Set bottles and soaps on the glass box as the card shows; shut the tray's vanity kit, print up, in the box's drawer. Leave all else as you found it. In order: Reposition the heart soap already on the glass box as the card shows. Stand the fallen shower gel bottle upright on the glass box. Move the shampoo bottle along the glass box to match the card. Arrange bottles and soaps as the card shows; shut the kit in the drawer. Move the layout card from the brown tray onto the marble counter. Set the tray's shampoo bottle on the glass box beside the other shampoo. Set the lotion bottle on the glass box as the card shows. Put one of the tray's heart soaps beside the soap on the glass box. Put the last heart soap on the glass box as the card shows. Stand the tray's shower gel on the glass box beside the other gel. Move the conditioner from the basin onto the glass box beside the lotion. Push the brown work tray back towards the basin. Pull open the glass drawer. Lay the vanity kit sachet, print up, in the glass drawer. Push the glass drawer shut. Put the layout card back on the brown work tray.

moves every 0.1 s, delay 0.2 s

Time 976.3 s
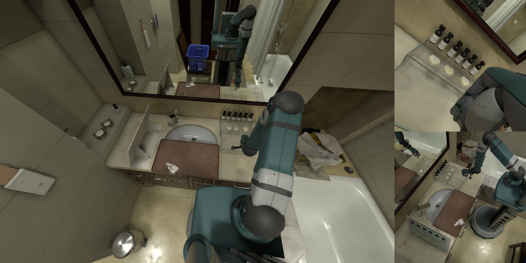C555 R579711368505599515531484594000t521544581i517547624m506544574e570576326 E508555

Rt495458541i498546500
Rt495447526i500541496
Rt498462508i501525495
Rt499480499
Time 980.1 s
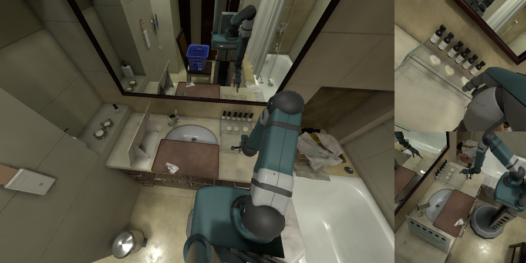C555 R577711367505599515529485594060t516495624i515597625m506544574e568576326 E508555

R452504488498487499500t499513500i499487500
R449505487498486499500t500514500i500488500
R447505486498485498500t500512500
R446505486498484498500t500508500i500495500
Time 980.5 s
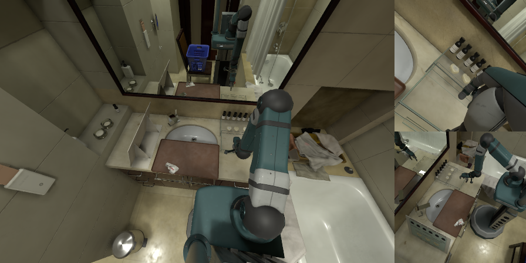C555 R561713363505599513513486598035t515511625i515579625m506544574e557577329 E508555

R446505485498483498500t500502500i500496500
R446505486499483499500t500502500
R445504485499483499500i500497500
R445504485499483498500t500506499i500493499m500500498
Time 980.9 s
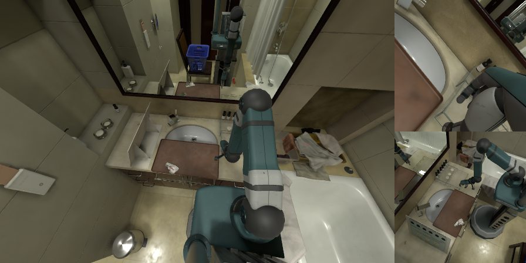C555 R539715356505599512489489599023t515520625i515573625m506544574e541578330 E508555

R446504485499482498500t500503500i500497500m500499500
R445505485499482498500t500501500i500501500m500500501
R445505485499483498500t500498500m500500501
R446505485499483498500
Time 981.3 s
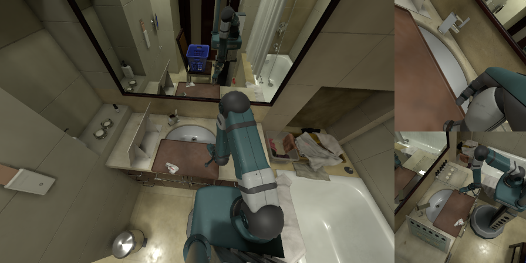C555 R517717350505599512464491593017t515524624i516569625m506543573e523579328 E508555

R446504485499483498500t500499500
R445504484499483498500
R445504485499484498500
R446505484500484498500
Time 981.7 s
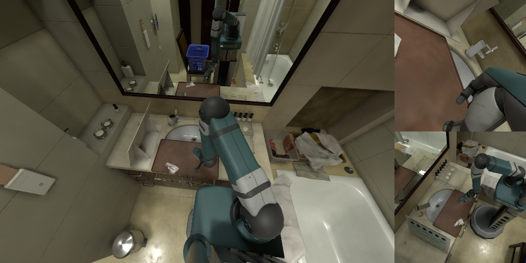C555 R495719344505599512441494581020t515522624i516572625m506544574e507580321 E508555

R447504484500485498500
R447504484500485498500
R450504485500486499500
R454504486500488499500
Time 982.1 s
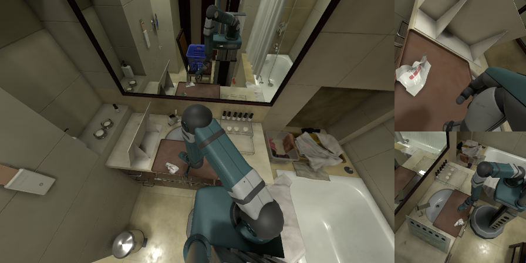C555 R473721338506599512424497565021t515522624i516572625m506544574e495581313 E508555

R465503489500491499500
R476501492500494499500
R487500495
hold
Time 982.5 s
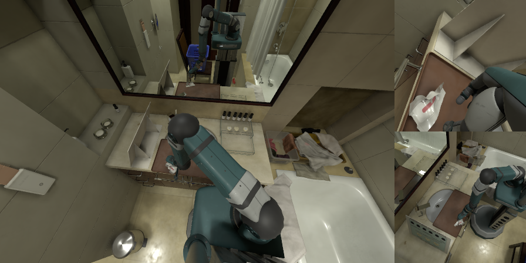C555 R456723334507599514414499552020t515522624i516572625m506544574e488583307 E508555

hold
hold
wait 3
R500499500500500500500
hold
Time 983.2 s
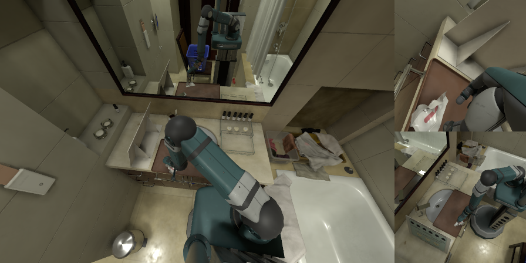C555 R454723333506599514414499551020t515522624i516572625m506544574e487583306 E508555

hold
hold
R501509500
R501518501
R501525502
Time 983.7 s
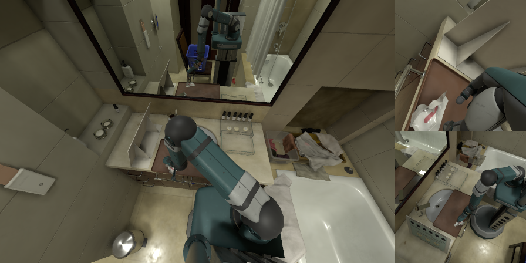C555 R454723333506599514414499551020t515522624i516572625m506544574e487584306 E508555

R501527502
R501524501
R501519501500501501500
R501515501
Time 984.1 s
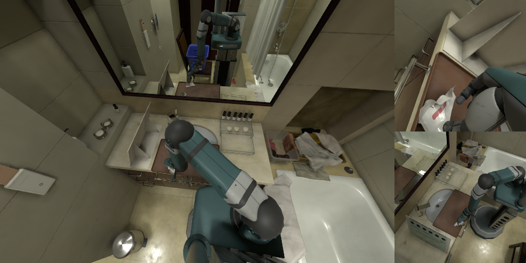C555 R454733333507599514414499551020t515522624i516572625m506544574e484594309 E508555

R501513501
R500508501
R500503500
hold
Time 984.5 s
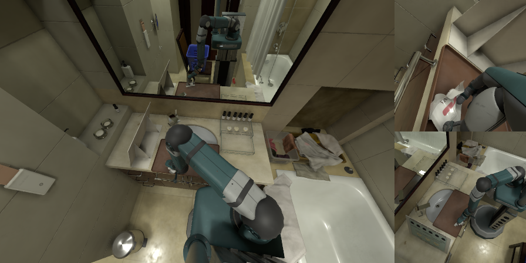C555 R454740334506599514414498552021t515522624i516572625m506544574e484600310 E508555

hold
Ri499500500
hold
R500502500
R500503500
R500504500
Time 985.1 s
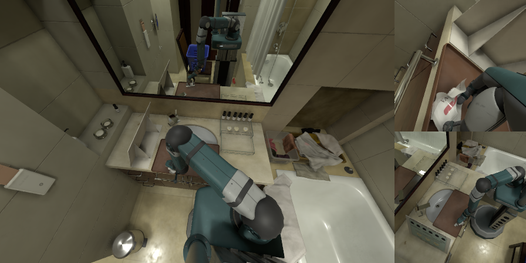C555 R454740334506599514414498552021t515522624i515572625m506544574e484600310 E508555

hold
hold
Ri501500500
Ri501499500
Rt500504500i500495500
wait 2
Rt500505500i500494500
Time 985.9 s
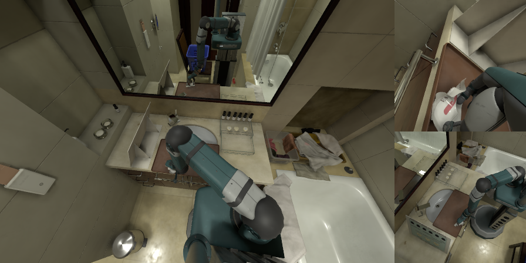C555 R454740334506599513414498552020t515522624i515570626m506544574e483600310 E508555

hold
R501503500t500501500i500493500
Ri501492500
Rt500499500i501492500
R501504499t500502500i501494499
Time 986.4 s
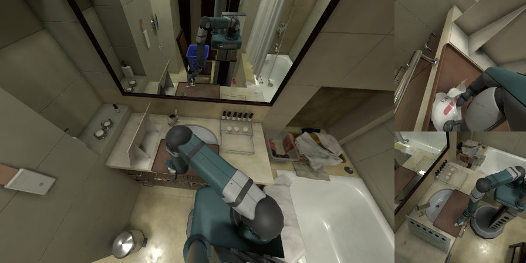C555 R454740334506599514414498552017t515523625i515567626m506543574e484600310 E508555

Rt501510499i502488497m500500499
Rt501516497i503483495m500500497
R501503500t502518496i503483494
Rt502517495i502488495m500500497
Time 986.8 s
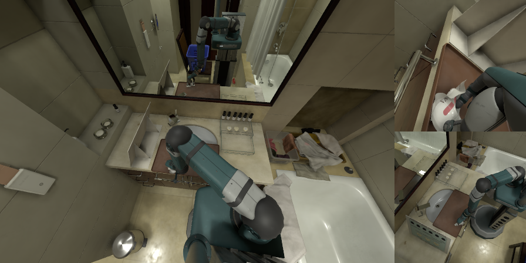C555 R454740334506599514414498552011t515525624i516560625m506544573e483600310 E508555

Ri501492497m500500497
Rt501509497i501494498m500500497
Rt501509498i501493498m500500497
Rt501510497i501492497m500500497
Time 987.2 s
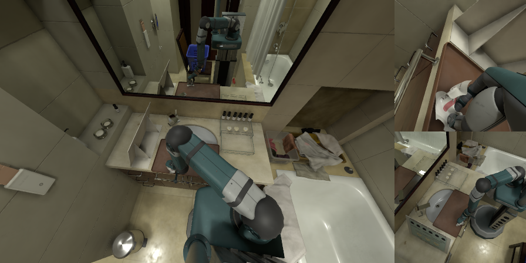C555 R454740334506599514414498552000t515535622i517551623m506544569e484601310 E508555

Rt501511497m500500497
Ri501491497m500500497
Rm500500497
Ri502490496
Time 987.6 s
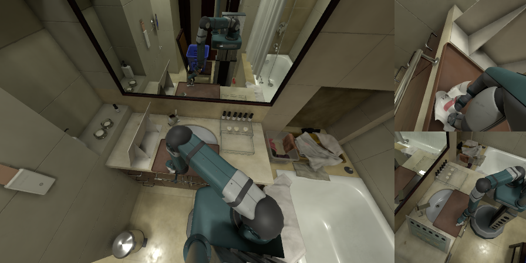C555 R454740334506599514414498552000t515535623i517551623m506544566e484601310 E508555

Rt502511497i502489496m500501498
Rt502511497
Ri502489495
Rt502512497i502488495
hold
hold
R500502500i502487495
Rt502512496
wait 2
Ri503486494
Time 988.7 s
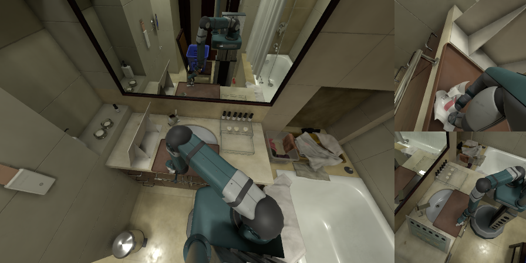C555 R454740334506599514414498552000t514537623i517552625m506545563e484600310 E508555

Rt502512496
hold
Ri500486494
hold
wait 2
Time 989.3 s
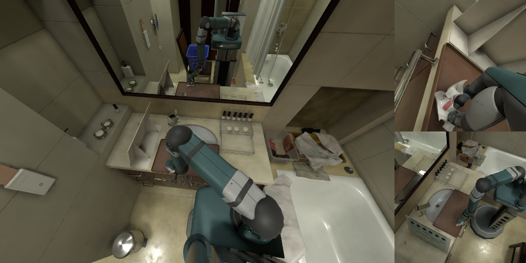C555 R454740334506599514414498552000t516537623i519551625m506545563e484600310 E508555

hold
Rt502512496
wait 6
R502495503
R504488506500501500500t501510497i500488495
R505481508500502500500t501509498i500490496
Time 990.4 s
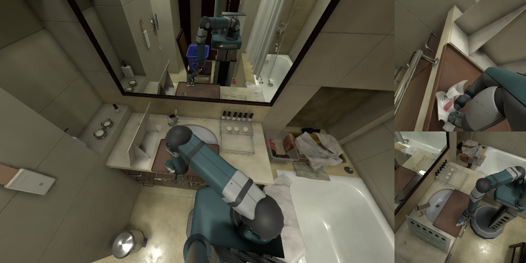C555 R454740334506599514414498552000t515537623i518551625m506545563e484600310 E508555

R506476509500502500500t501504499i500494498
R506477509500502500500t502502500i501497499m500500501
R505483507500502500500m500499502
R503491504m500499503
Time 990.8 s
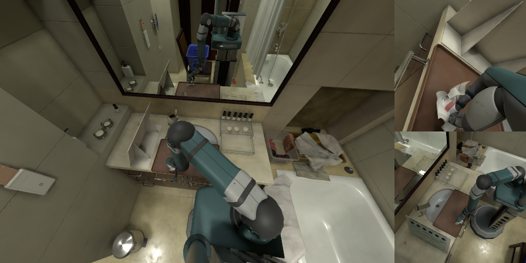C555 R457731338507599514416498554000t514536624i517551625m506545563e487591311 E508555

Rt501503499m500499503
Rm500500503
hold
hold
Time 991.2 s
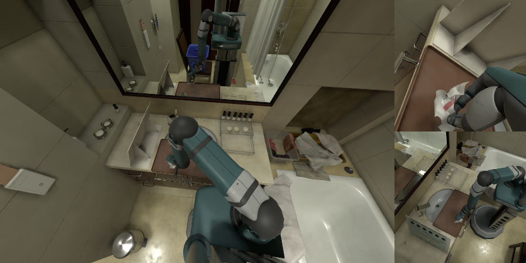C555 R457728339507599514417498555000t515535624i517551625m506544566e488589311 E508555

hold
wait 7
R506498502500502500500
R514495505500503500500
R523493508500505500500
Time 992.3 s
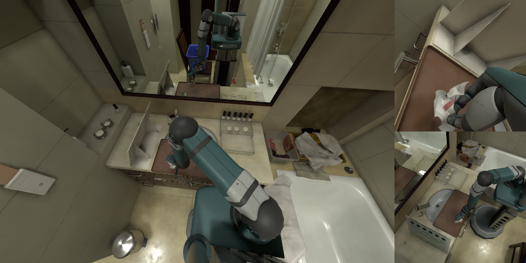C555 R459728339507599513417498556000t515535624i517551625m506544568e489589311 E508555

R531491510500507500500
R539489513500509500500
R546487516500511500500
R550487518500512500500
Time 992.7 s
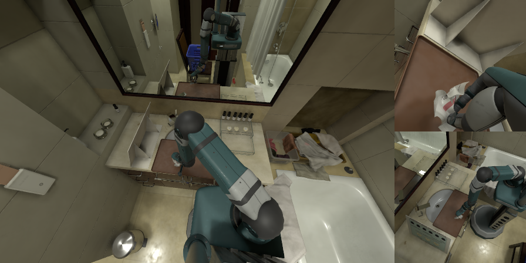C555 R470724343508599513423498564000t515535624i517551625m506544568e496584315 E508555

R551486518500513500500t501504499
R552487518499513499500t501505499i500496499
R552487519500514499500t501506499m500500499
R552488518500514500500i501495498m500500498
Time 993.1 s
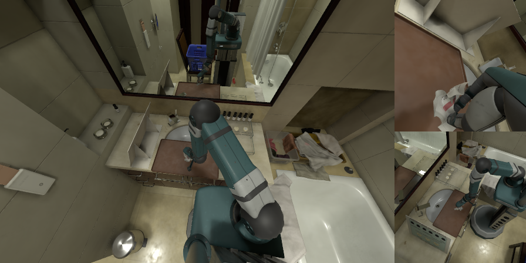C555 R491719350510599511436498577000t515535624i517551625m506544568e509578321 E508555

R553489518500514500500t501508498i501493498m500500497
R553489519500514499500
R553490518500514499500m500501498
R554491518500514499500t501509497i501492497m500501498
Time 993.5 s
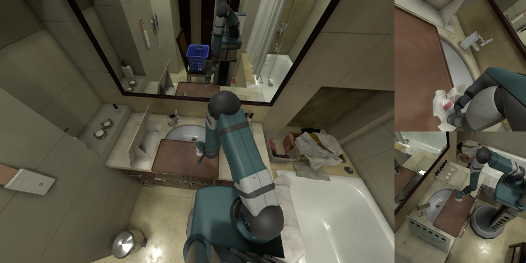C555 R512714357512599508453498588000t515535624i517551625m506544565e524574325 E508555

R553491518500514500500t501510497i501492497
R553492519500514500500
R554494519501513499500
R554497518500513499500
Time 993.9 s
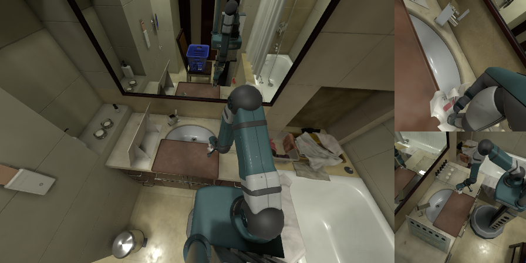C555 R536710366513599505475498597000t514535624i517551625m506545563e539570326 E508555

R554499518500513500500
R554503518500512500500
R553508518500511499500
R551514518500511499500
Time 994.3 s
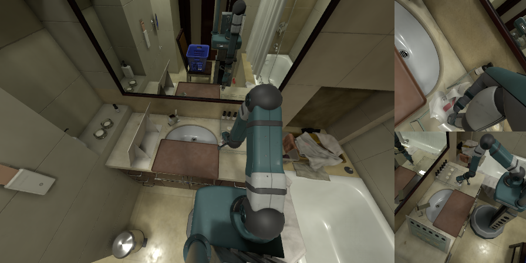C555 R555710372514599503491499600000t514535624i517551625m506545563e553571326 E508555

R549519516500510500500
R544521515501509500500
R538520513501507499500
R527519509501504499500
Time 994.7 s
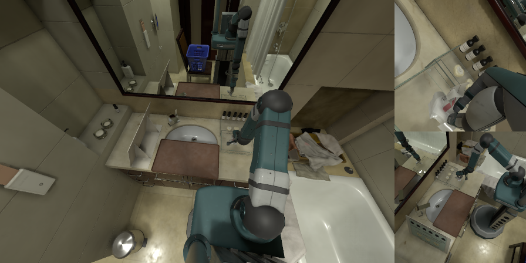C555 R575717380514599500506499600000t514535624i517551625m506545563e565580329 E508555

R518520505500503500500
R510521503500502500500t501509498i501492497
R505521501t501506499i501495499m500500501
R502522500m500499503
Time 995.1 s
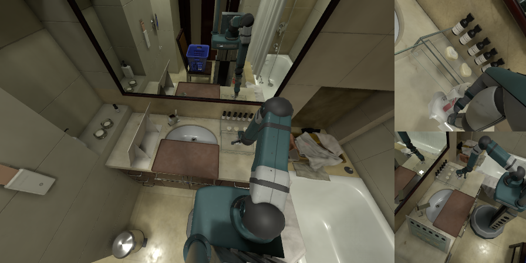C555 R584726382515599500511499599000t514535624i517551625m506545563e570589331 E508555

R501522500
R500520500i501495498m500499503
R500516500t502508498i501494498
R500509500m500500502
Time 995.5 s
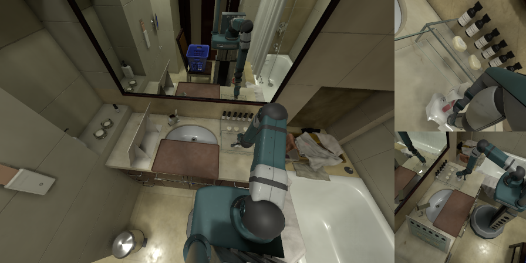C555 R584735383515599500511498599000t514534625i517550625m506544566e571597333 E508555

Rt502509498
hold
hold
Ri500496498
Rt501502499i499504501m500500502
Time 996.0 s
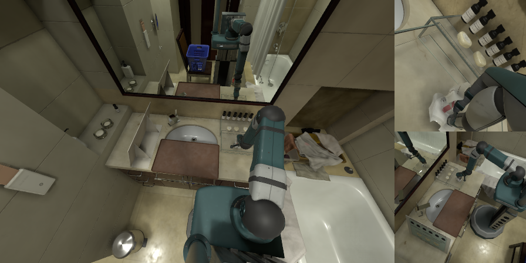C555 R584737383515599500511498599000t514534625i517549625m506544568e571599334 E508555

Rt501492499i498519502m500499505
Rt501487499i499518500m500500506
Rt501486500i499522499
Rt500492500i499512499m500500502
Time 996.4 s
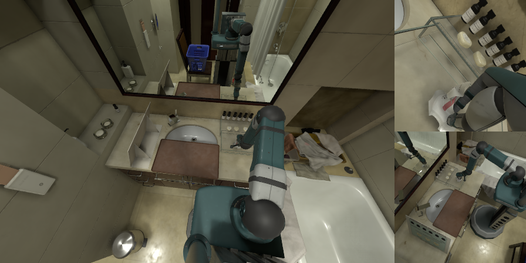C555 R584737383515599500511498599012t515526624i516564626m506544573e571599334 E508555

hold
hold
hold
Ri500499500
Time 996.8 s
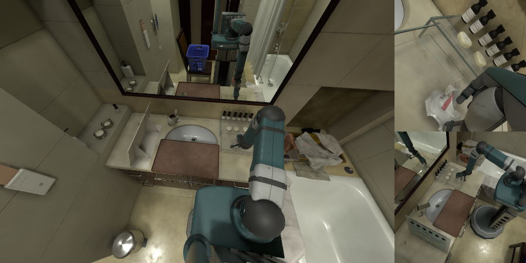C555 R584737383515599500511498599022t515521624i515573626m506543574e571599334 E508555

hold
hold
hold
hold
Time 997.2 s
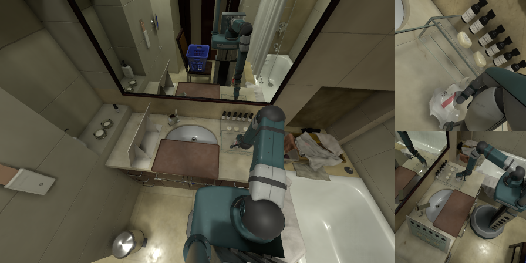C555 R584737383515599500511498599022t515521624i515573626m506543574e571599334 E508555

hold
hold
hold
R500494500
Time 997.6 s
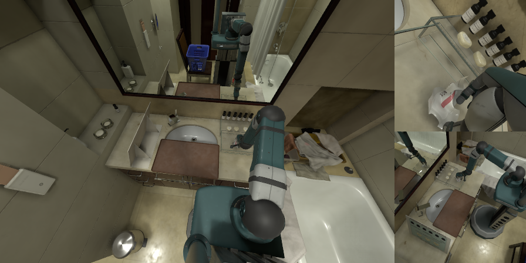C555 R584737383515599500511498599022t515521624i515573626m506543574e571599334 E508555

R500487500
R500480500
R500477499
R500476497501501501500
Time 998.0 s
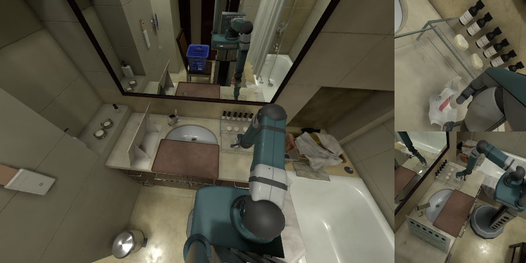C555 R584731383515599500511498599022t515521624i515573626m506543574e571595333 E508555

R501477493502503501500
R502479486504507503500
R502482478507510505500
R502485474508511505500
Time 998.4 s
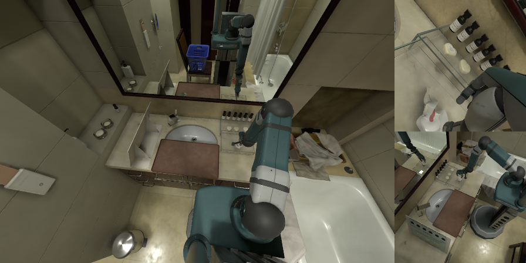C555 R584723380513599503516495599022t515521624i515573626m506543574e571586330 E508555

R503487473508511505500
R503489479507510505500
R502493484505507504500
R501497492
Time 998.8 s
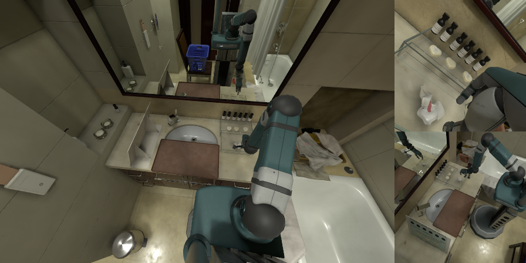C555 R585717370507599513532486594022t515521624i515573626m506543574e573581327 E508555

R501499497501501500500
hold
R500500500
hold
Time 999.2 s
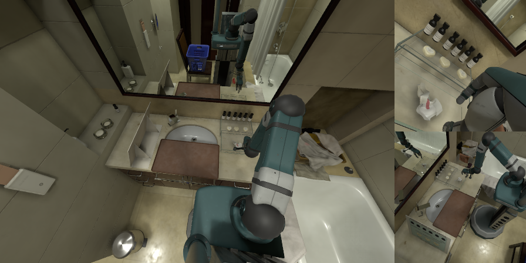C555 R585716368506599515535484592022t515521624i515573626m506543574e574580326 E508555

hold
R500503503498497498500t500512500i500488500
R500507507497493495500t501504499i501495499
R501511512496488490500t500504500i500495500
R501515515495484487500t500504500i500495500
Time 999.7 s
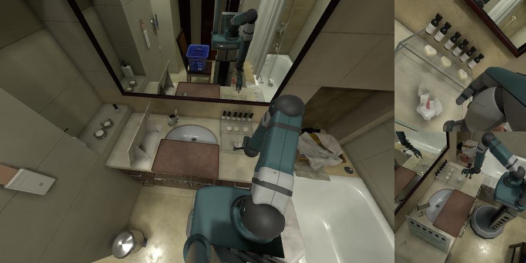C555 R585717369509599513530485594012t515527625i515566626m506543574e573581327 E508555

R501517517494482485500t500503500i500496500
R500519518493481484500t500504500i500495500
R500518518494481485500i500496499
R500516516495483486500t500507498i501491497m500500498
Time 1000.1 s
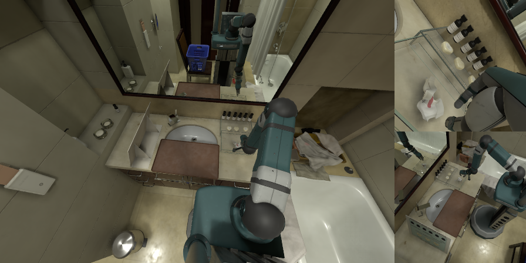C555 R586724376527596509502490599008t515530624i516562626m506543574e572588330 E508555

R500513512496486489500t500502499i500497499m500501500
R499509509497491492500t501506498i501494498m500500499
R499504505499495496500t500499501i499503501m500500501
Rt500504499i500497499m500500499
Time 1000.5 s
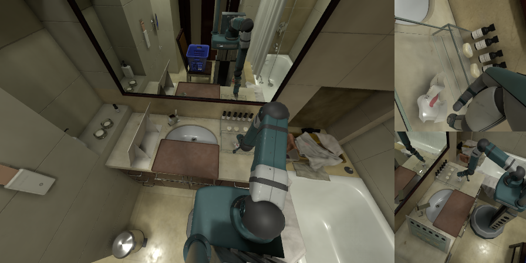C555 R587730381541591510480498598000t516535623i516555624m506544573e570594333 E508555

Rt501509497i502492497m500500497
Rt499498501i499505501m500500501
Rt500495502i499507502
Rm500500502
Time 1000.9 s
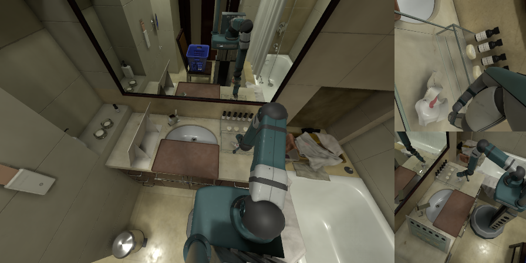C555 R587730382541591510479498598000t516539622i517552623m506544572e570595333 E508555

Rt500497501m500500501
hold
hold
hold
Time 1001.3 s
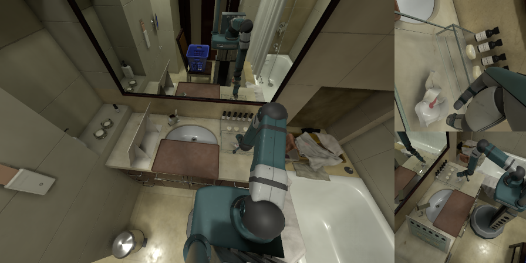C555 R587730382541591510479498598004t515533624i516560625m506544575e570595333 E508555

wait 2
R500505500
R499510500
R499512500
R499512500
R499512501
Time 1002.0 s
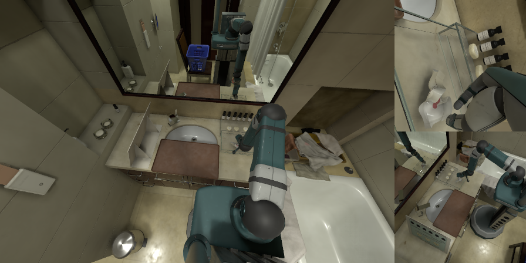C555 R587733381541591510479498598004t515533624i516560625m506544575e570598334 E508555

R499511501
R499507500
R500502500500500500500
hold
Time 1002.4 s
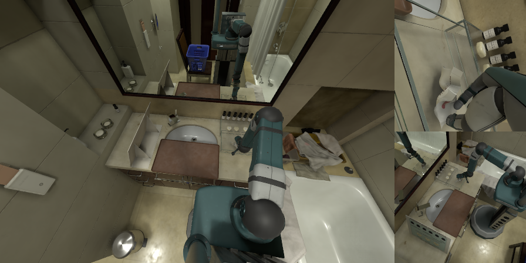C555 R586738382541591511479498598004t515533624i516560625m506544575e570602334 E508555

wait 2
R500501500
R500502500
R500503500
R500503500
hold
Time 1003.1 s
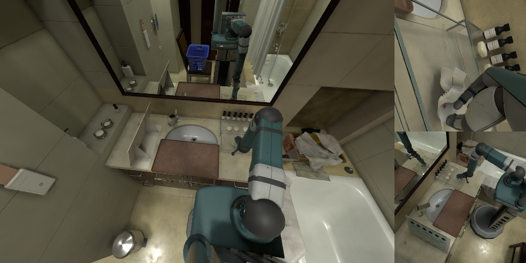C555 R587738382541591510479498598004t515533624i516560625m506544575e570603335 E508555

Ri499501501
hold
hold
hold
